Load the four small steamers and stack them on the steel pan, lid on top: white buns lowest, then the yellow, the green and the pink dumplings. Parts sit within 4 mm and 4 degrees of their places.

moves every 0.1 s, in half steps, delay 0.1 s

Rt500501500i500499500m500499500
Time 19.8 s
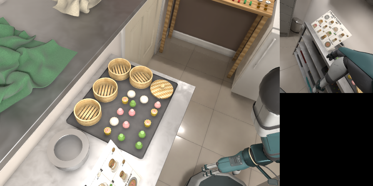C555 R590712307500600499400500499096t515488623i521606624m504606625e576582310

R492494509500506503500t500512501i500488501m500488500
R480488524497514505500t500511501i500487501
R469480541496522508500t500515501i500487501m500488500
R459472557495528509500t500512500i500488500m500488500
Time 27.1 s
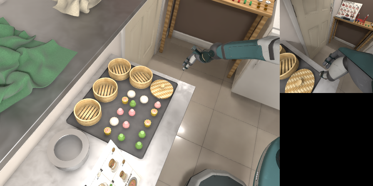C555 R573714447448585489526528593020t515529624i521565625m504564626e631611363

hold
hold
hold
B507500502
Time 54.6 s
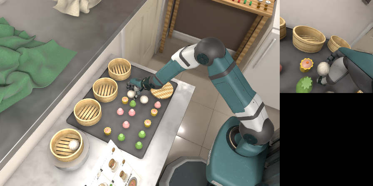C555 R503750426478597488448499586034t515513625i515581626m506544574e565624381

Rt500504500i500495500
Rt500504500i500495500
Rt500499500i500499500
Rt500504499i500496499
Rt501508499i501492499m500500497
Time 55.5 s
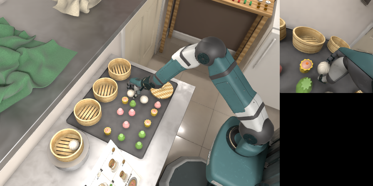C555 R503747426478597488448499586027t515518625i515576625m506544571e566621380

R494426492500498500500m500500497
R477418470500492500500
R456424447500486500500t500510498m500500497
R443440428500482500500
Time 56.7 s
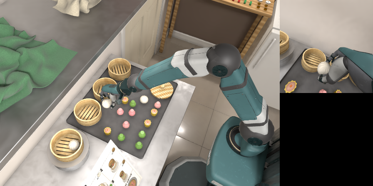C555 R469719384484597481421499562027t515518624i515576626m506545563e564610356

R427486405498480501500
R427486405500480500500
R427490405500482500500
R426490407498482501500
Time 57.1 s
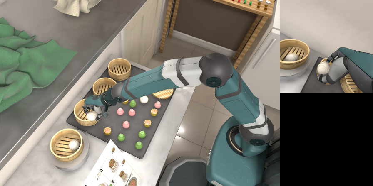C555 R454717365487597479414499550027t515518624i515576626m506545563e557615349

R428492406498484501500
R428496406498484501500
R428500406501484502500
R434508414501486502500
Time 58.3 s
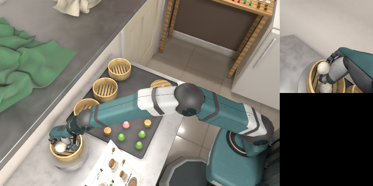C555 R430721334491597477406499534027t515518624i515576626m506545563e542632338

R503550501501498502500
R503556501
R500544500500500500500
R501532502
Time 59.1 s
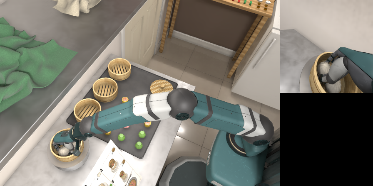C555 R430734334491597477406499533027t515518624i515576626m506545563e539639338

Rt501507499i500493499
Rt500502500i500498500
Rt500499500i500501500
Rt500497500i501503500
Rt500496500i500504500
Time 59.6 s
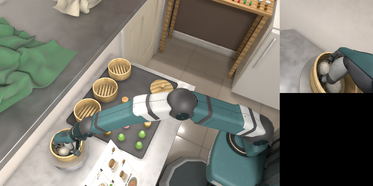C555 R430734334491597477406499533030t515516625i515577626m506545563e539639338

Ri500503500
Rt500498500m500499502
Rm500499506
R501498502m500498507
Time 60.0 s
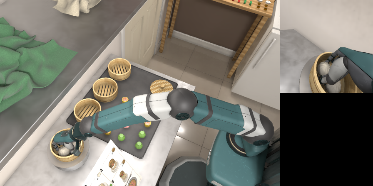C555 R430734334491597477406499533033t515514625i515580626m506544565e539639338

R501486502m500499507
R501470502i500499500m500500506
R502450503
R507434510503498501500
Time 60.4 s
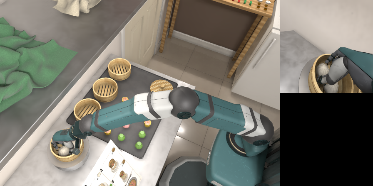C555 R431728334490597477406499533033t515514624i515580626m506543573e541636338

R520428532507496500500
R536434555512496499500
R551456574516492499500
R561476582520490498500
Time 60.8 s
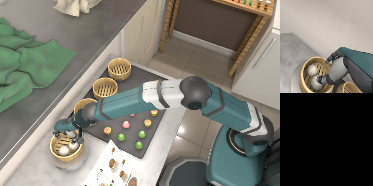C555 R437716345491598484405496530033t515514624i515579626m506543574e548624342

R567494583520488498500
R570504583522488497500
R572512584522488497500
R573516581522488497500
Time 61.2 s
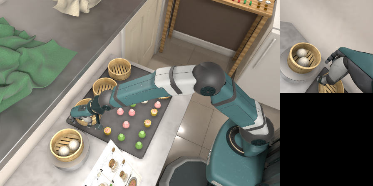C555 R452716362493600499402493521033t515514624i515579626m506543574e556615347

R576518579524488496500
R578520578523490494500
R579522576523490494500
R580524574523490494500
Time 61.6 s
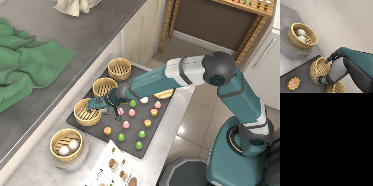C555 R468720378495599515401493511033t515514624i515579626m506543574e562611352

R580524574522490492500
R583526571522492492500
R584528569522492492500
R585530567522492490500
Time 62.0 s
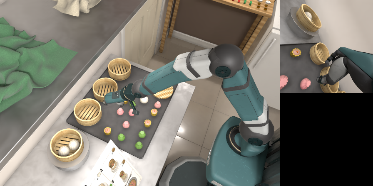C555 R485725393498595530400496504033t515514624i515579626m506543574e567608357

R585530567522492490500
R588530564522494490500
R591530561519496489500
R590532560516498491500
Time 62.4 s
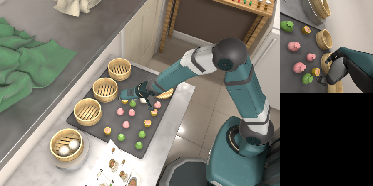C555 R503731406502590544400503499033t515514624i515579626m506543574e571607363

R582532553512504492500
R574530544507508495500
R556528532503510498500
R538524520
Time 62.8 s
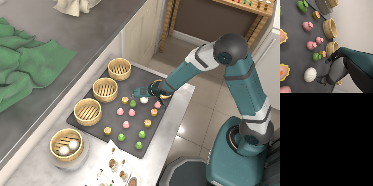C555 R518738415507587549400506503033t515514624i515579626m506543574e573609369

R520516511500504500500
R507506507500502500500
R502500503
hold
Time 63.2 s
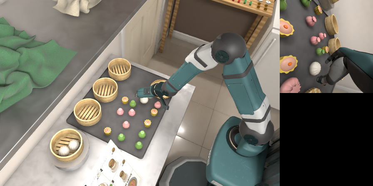C555 R520740416508587549400506505033t515514624i515579626m506543574e573610371

R500504500t500497500i500503500
R502524499
R502544499t500498500
R500548500
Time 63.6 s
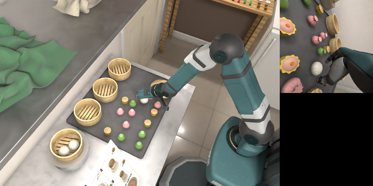C555 R520744416508587549400506505036t515511624i515582626m506543574e570613373

R500540500
R500522500
hold
R500500500
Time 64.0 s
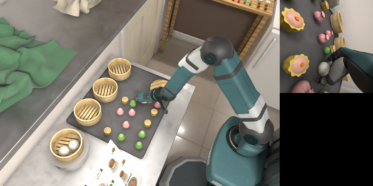C555 R520750416508587549400506505037t515511624i515582626m506543574e567617375

hold
Rt500505500i500496500
hold
Rt500505500
Rt500504500i500495500
Rt500504500i500494500
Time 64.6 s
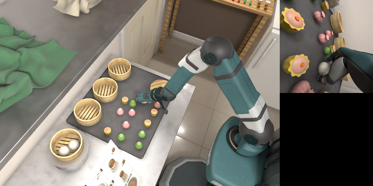C555 R520750416508587549400506505030t515516625i515579626m506543574e567617375

Ri500494500
Rt500501499i500497499
Rt501506499i501494499m500500499
Rt501510498i501491498m500500497
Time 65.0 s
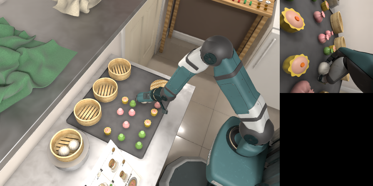C555 R520750416508587549400506505028t515516624i515575626m506543574e567617375

Rt501510499
R500496500t500510499i500491499m500500497
R500486500m500500497
R499470498m500500497
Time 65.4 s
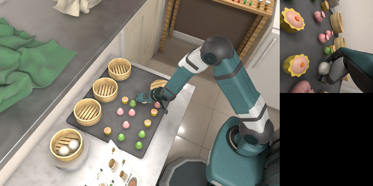C555 R520749416508587549400506505026t515518624i515575625m506543570e568616375

R490452492500498500500m500500497
R478438481500494500500
R456432465500488500500m500500497
R436436449499482498500
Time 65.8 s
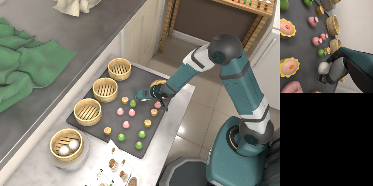C555 R517739414506587549400506502026t515518624i515575626m506543567e573608368

R422446440499480498500
R417454436500478500500m500501498
R415460433500478500500
R414464428498480501500
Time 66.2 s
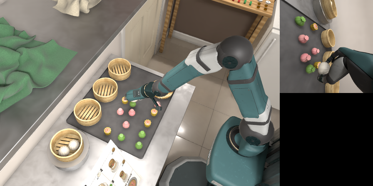C555 R501728402500587549401507487026t515518624i515575626m506544564e572605359

R411468428498480501500
R411470428500480500500
R412472429500480500500
R413474426499482503500
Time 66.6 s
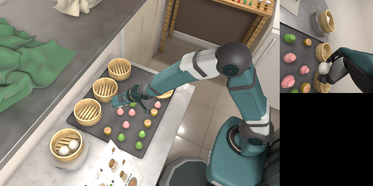C555 R483721387493587549404507473027t515518624i515575626m506544564e568606353

R411476428499482503500
R411478428500484500500
R411478428500484500500
R412480425498484501500
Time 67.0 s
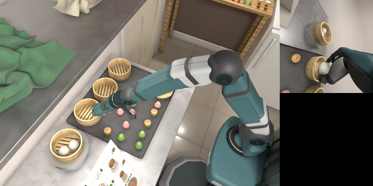C555 R464716373487587547408507461027t515518624i515575626m506544564e561610348

R412482425498486501500
R411486428499486503500
R411492428501486502500
R411500428500486500500
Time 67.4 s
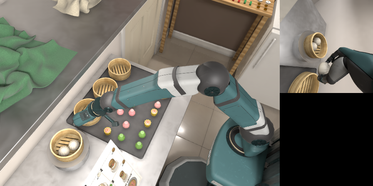C555 R445713359482587546413507452027t515518624i515575626m506544564e552619343

R421516435500490500500
R435530445499492503500
R459538465499494503500
R480538482
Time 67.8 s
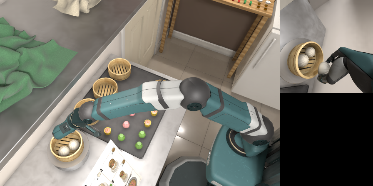C555 R430717346479587544416507446027t515518624i515575626m506544564e543632339

R494524495
hold
R502500499
hold
